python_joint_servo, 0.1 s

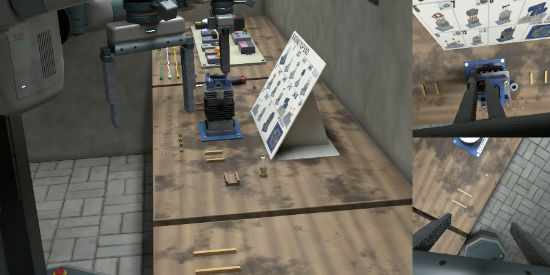R joints 116 35 -106 52 -73 102 -124, 732 -404 349, 0 0 -100, -64 -77 0, 128. L joints 87 69 -72 116 -85 104 -100, 503 407 197, 0 0 -100, 53 -85 0, 17. Torso joints 658. Base. Camera 1329 -1380 734, -42 83 -36, 90 43 -6
right.servo_j([2.030, 0.619, -1.858, 0.909, -1.266, 1.784, -2.173])
right.gripper.move(0.128)
left.servo_j([1.518, 1.196, -1.258, 2.026, -1.475, 1.814, -1.747])
left.gripper.move(0.017)
torso.move(0.658)
base.move(0.000, 0.000, 0.000)

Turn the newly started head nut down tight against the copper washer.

right.servo_j([2.030, 0.619, -1.857, 0.909, -1.266, 1.784, -2.173])
left.servo_j([1.528, 1.198, -1.274, 2.026, -1.473, 1.808, -1.119])
